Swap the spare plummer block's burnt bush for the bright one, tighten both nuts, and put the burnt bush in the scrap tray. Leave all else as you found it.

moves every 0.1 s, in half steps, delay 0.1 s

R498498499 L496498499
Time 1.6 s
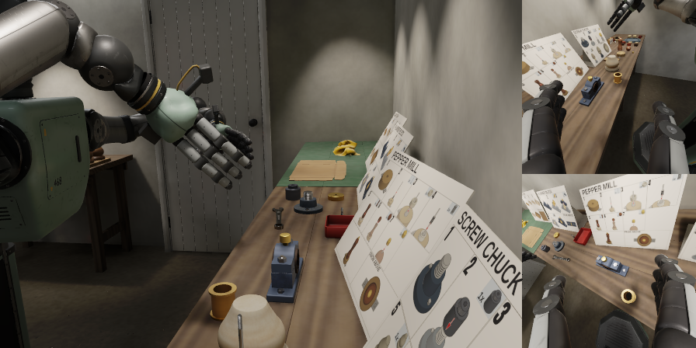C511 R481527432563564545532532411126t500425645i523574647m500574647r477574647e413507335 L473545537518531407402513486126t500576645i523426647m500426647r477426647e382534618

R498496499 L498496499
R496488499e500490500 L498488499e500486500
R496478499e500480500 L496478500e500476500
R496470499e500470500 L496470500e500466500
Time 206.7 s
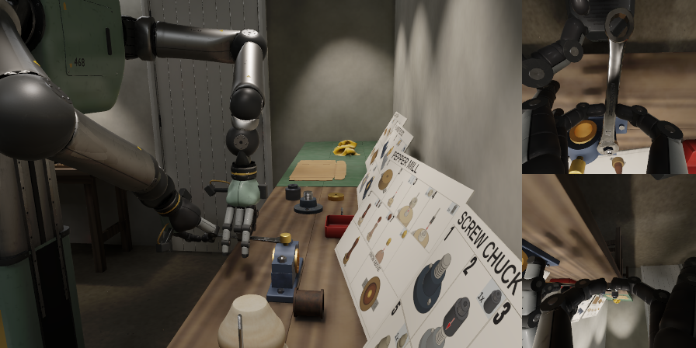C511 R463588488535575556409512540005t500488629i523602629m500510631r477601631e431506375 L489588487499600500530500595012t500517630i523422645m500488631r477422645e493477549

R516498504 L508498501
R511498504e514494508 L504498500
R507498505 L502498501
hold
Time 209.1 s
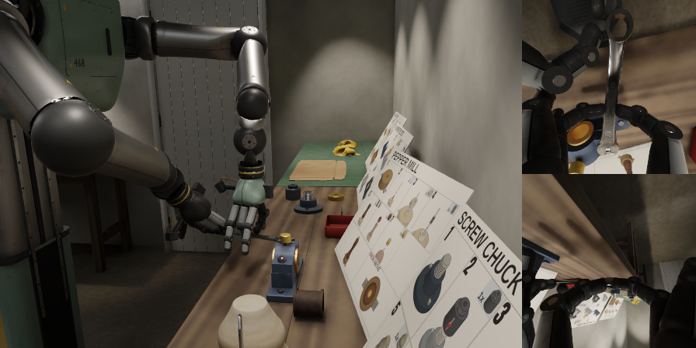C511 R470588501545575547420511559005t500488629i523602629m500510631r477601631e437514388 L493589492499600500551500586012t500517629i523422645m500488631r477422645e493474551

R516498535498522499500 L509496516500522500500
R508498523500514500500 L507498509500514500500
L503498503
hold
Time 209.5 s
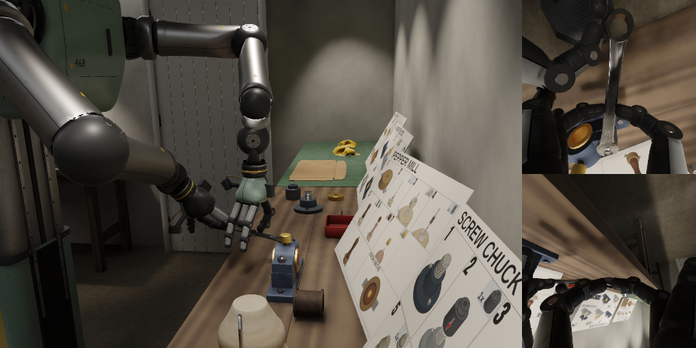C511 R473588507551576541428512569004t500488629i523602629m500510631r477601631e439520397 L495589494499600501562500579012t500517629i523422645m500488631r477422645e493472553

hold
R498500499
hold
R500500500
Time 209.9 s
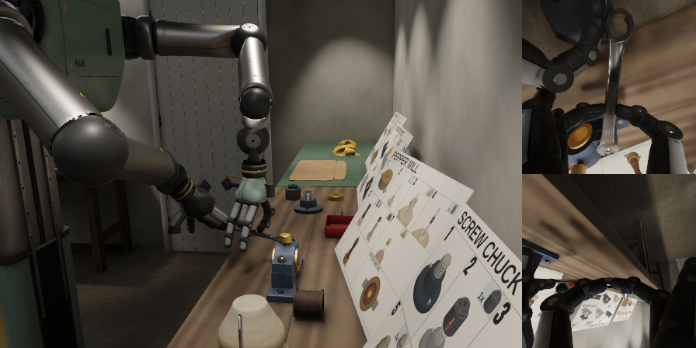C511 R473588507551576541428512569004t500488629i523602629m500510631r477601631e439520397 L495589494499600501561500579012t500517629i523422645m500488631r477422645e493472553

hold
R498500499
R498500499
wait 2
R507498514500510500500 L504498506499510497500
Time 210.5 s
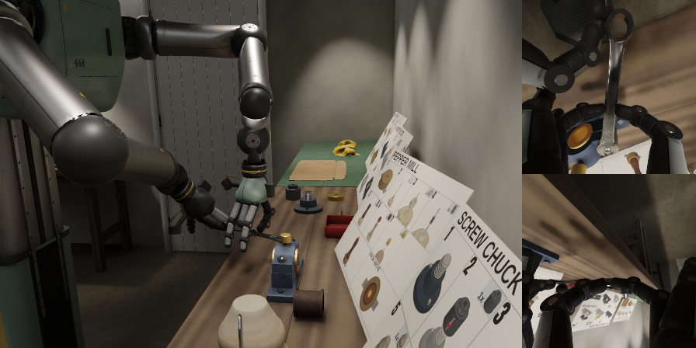C511 R473588507551576541428512569004t500488629i523602629m500510631r477601631e439520397 L495589494499600501561500579012t500517629i523422645m500488631r477422645e493472553

R515498527500520500500 L508498512499520497500
R519500533500522500500 L511496515500522500500
R520498530498522499500 L512496513500522500500
R512498518498514499500 L508498507500514500500
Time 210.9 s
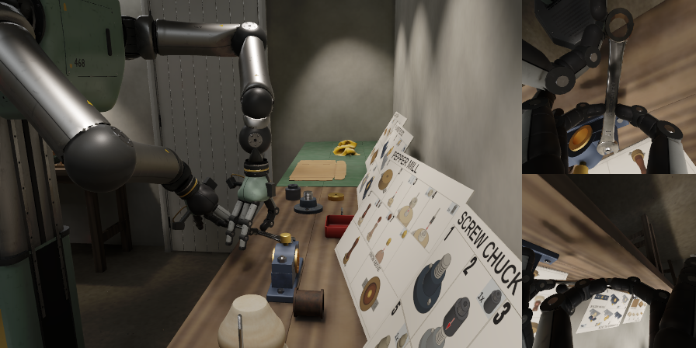C511 R478589513557576532439512579004t500488629i523602629m500510630r477601631e439525406 L497589497500600501573500569012t500517629i523422645m500488631r477422645e493471555

hold
hold
hold
R498500499
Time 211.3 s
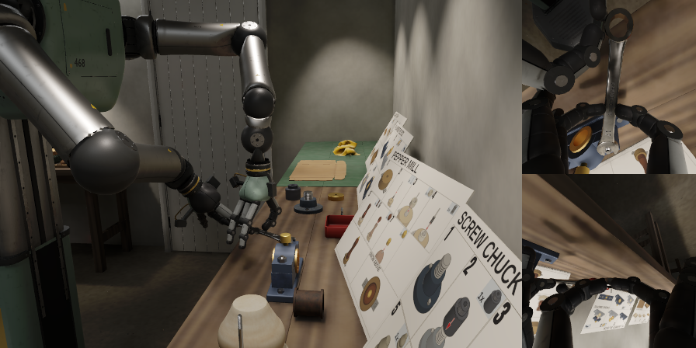C511 R478588513557576531441512580004t500488629i523602629m500510631r477601631e439526408 L497589497500600501574500567012t500517630i523422645m500488631r477422645e493471555

hold
R503500508500506500500 L503496503500504500500
R514498519500514500500 L508496507500514500500
R524498527501520498500 L513498511500520500500e499508514
R528498528501524498500 L515498512498522499500e499510513
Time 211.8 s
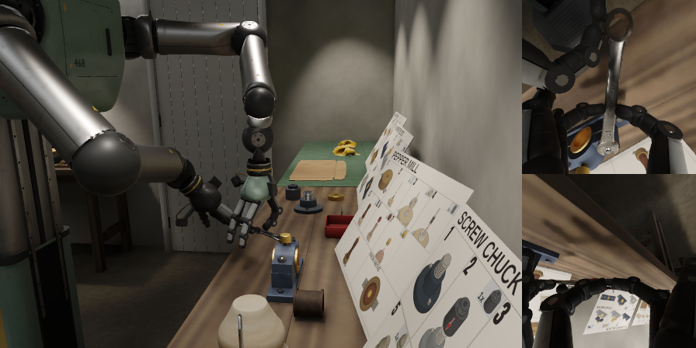C511 R480588515559576528445512583004t500488629i523602629m500510630r477601631e439527411 L498589498499600501577500563012t500517630i523422645m500488631r477422645e493470555

R522500522500518500500 L512498509498518499500e500502506
R509498510500508500500 L505498504501510498500
hold
hold
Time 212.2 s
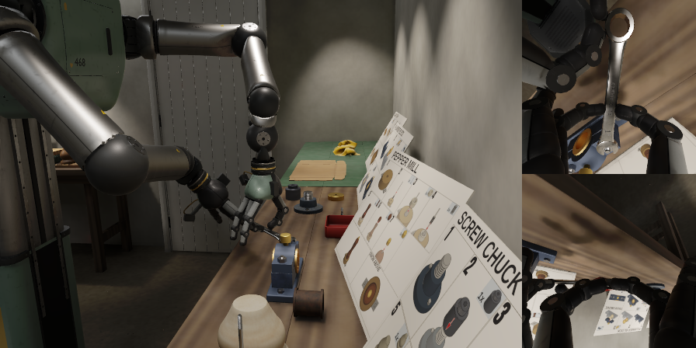C511 R485588520562576521456512589004t500488629i523602629m500509630r477601631e439529419 L500589500500600501585500553012t500517629i523422645m500488631r477422645e493471557

hold
hold
R501498498
hold
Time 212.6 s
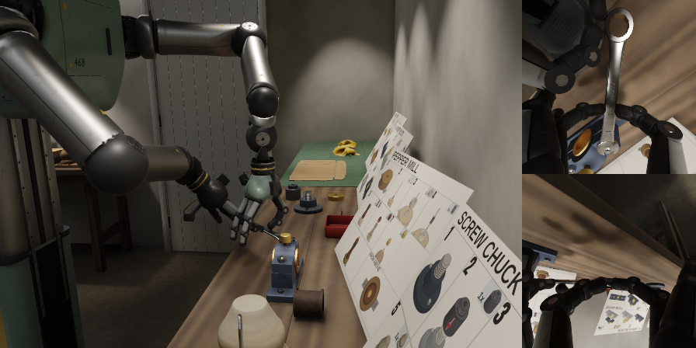C511 R484588519562576521456512589004t500488629i523602629m500510630r477601631e440529419 L500589500500600501585499553012t500517630i523422645m500488631r477422645e493471557

hold
hold
R512498509500510500500 L505498504500508500500
R525498519500520500500 L512498507500518500500
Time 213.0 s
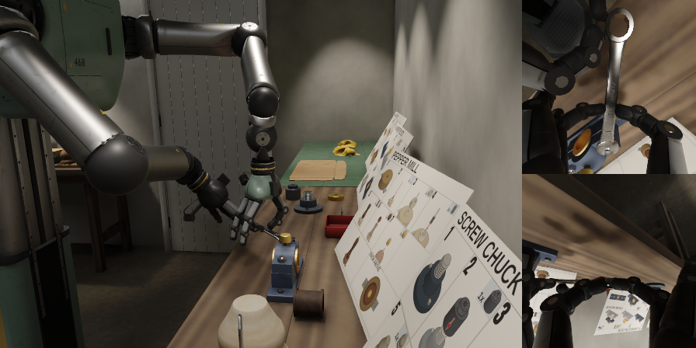C511 R485588519562576520456512589004t500488629i523602629m500510630r477601631e439529419 L500589500500600501585499552012t500517630i523422645m500488631r477422645e493471557

R529498524500524500500 L515498510500522500500
R529500520500522500500 L514498508500522500500e499506508
R517498511500514500500m500501501 L509498506500514500500e499510508
Le500502500
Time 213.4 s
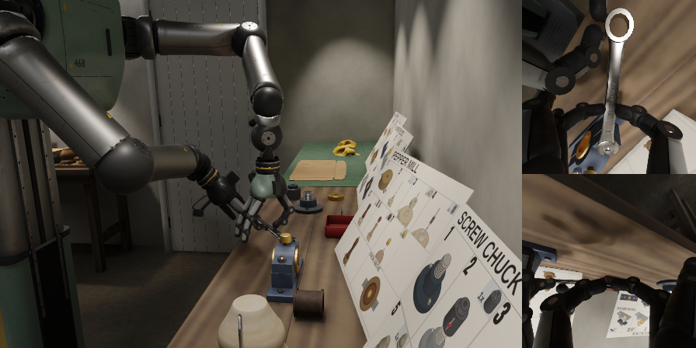C511 R491588523565576510471512595004t500488629i523602629m500509630r477601631e439532429 L503589502500600501592500538012t500517630i523422645m500488631r477422645e493471558

hold
hold
R507500505500506500500m500501501 L504498501500506500500
R514500508500510500500 L507498503500510500500
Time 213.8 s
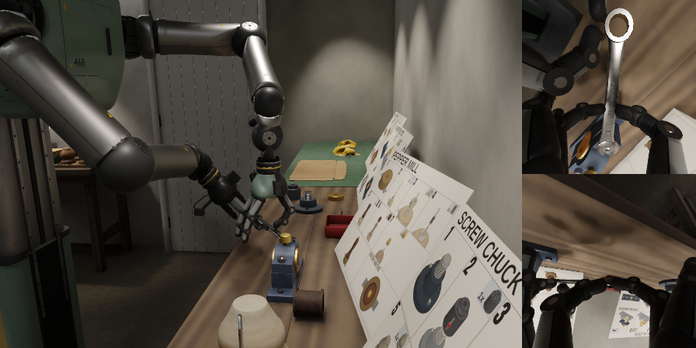C511 R492588523565576509473512596004t500488629i523602629m500510631r477601631e439531430 L504589502500600501593500537012t500517630i523422645m500488631r477422645e493471559

R512498507
R503498503500502500500
hold
hold
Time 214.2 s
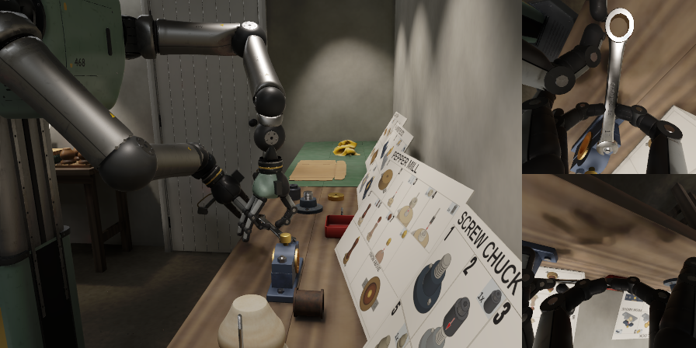C511 R494588525565576506477512597003t500488629i523602629m500509630r477601631e439532433 L505589502500600501594500533012t500517629i523422645m500488631r477422645e493470558

R507500503500506500500m500502501 L504498501500506500500
R515500506500512500500 L507498503500512500500e499508504
R510498506
Rm500502502 L502498501
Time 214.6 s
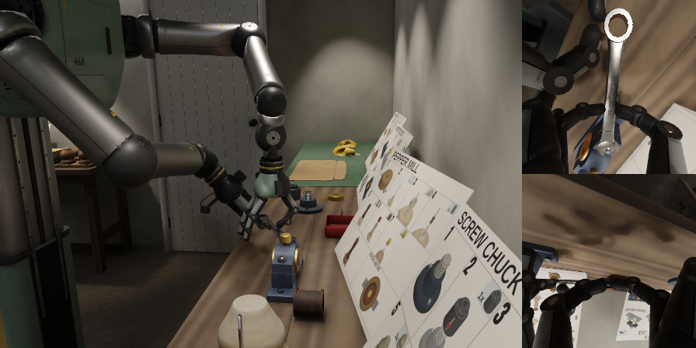C511 R496588526565576503482512598004t500488629i523602629m500510630r477601631e439531437 L506589503500600501596500528012t500517629i523422645m500488631r477422645e493471559

hold
hold
R510498502500506500500 L504498501501506498500
R517500507500510500500 L507498503499512497500t500492496m500514491
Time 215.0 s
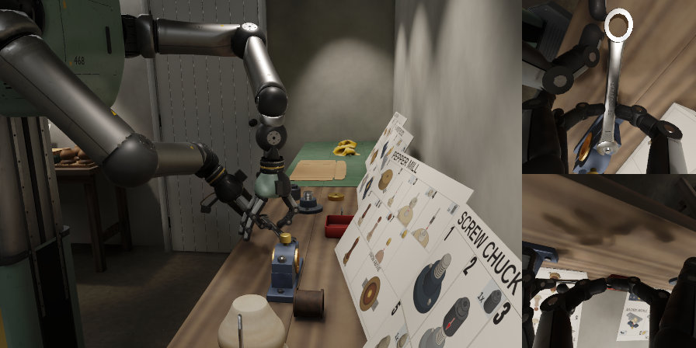C511 R496588526565576503482512598004t500488629i523602629m500510631r477601631e439531437 L506589503500600501596500527012t500517629i523422645m500488631r477422645e493471559

R513500505500508500500 L506498502
R506498502 L502498501500502500500
hold
hold
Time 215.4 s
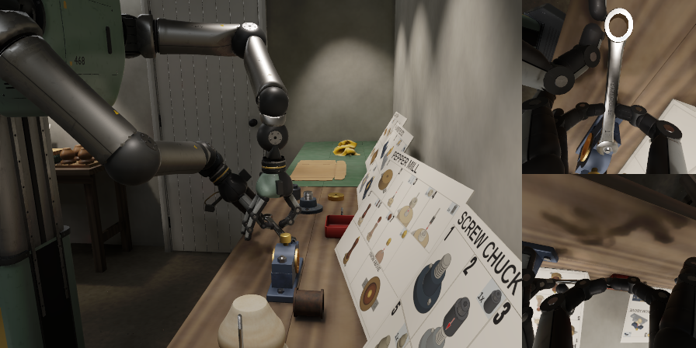C511 R498588527565576500487512598004t500488629i523602629m500510631r477601631e439530440 L507589503501600501597499523012t500516630i523422645m500488631r477422645e493471559

R508498501501506498500 L504498501500506500500
R516498504500512500500 L507498503500510500500
R514498503m500502501 L506498502500508500500
L502498501
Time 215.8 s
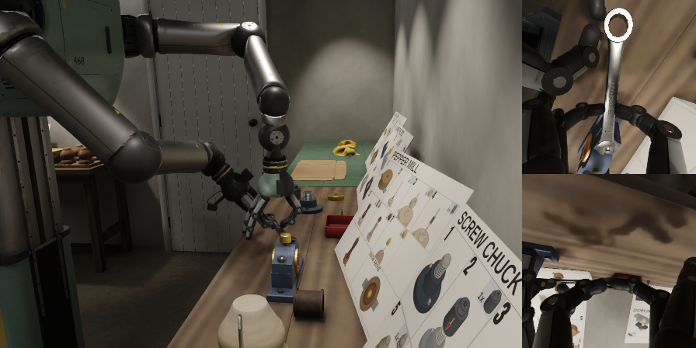C511 R500588527565576496492512599004t500488629i523602629m500510631r477601631e439530443 L508589503501600500598499518012t500516630i523422645m500487631r477422645e493470559

hold
hold
R508500501501506498500 L504498501500506500500
R516500504501512498500 L508498501500510500500e500506500
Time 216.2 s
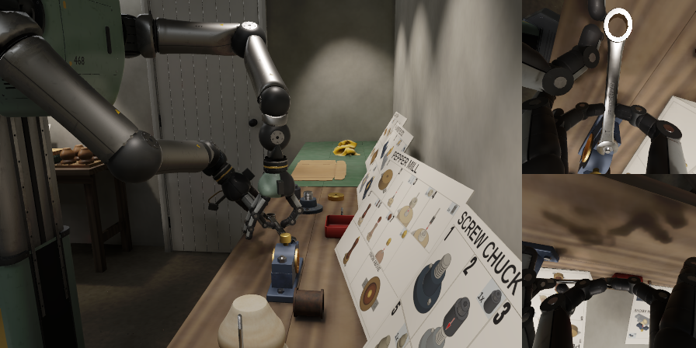C511 R500588527565576496493511599004t500488629i523602629m500510631r477601631e439530443 L508589503501600501599499517012t500516630i523422645m500487631r477422645e493470559

R512498503 Le500508500
R504498501 L502498501500502500500
hold
R501498498
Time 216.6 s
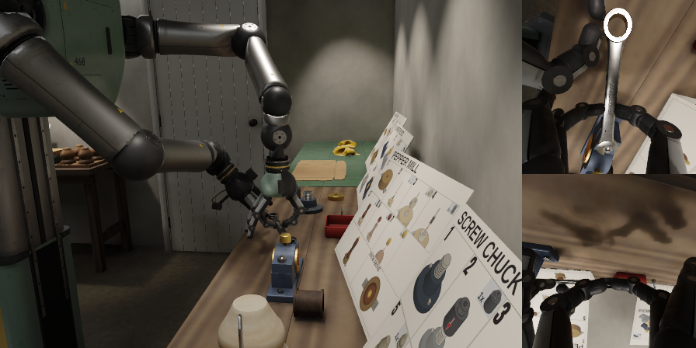C511 R502588528565576493497511599004t500488629i523602629m500510630r477601630e440530446 L509589504500600500599500513012t500516630i523422645m500487631r477422645e493471560

R499498497
R491498496m500502502 L502498501500502500500
R476498495500498500500 L504498501500504500500
R459498495500492500500m500500501 L506498502501506498500
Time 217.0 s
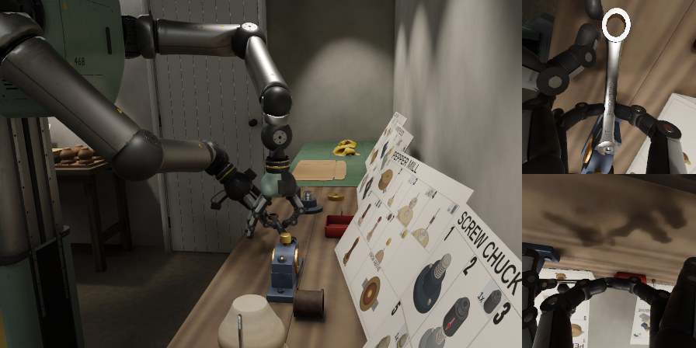C511 R500588528565576493497511599006t500488629i523602629m500512632r477601630e440530445 L509589504500600500599500511012t500516630i523422645m500487631r477422645e493471560

R447496494500484500500m500499499 L506496500501506498500
R437496490500476500500 L508496501500508500500
R434496489500472500500m500499499 L510498502500508500500
R435494485500470500500 L510498502501506498500t500495497m500517490
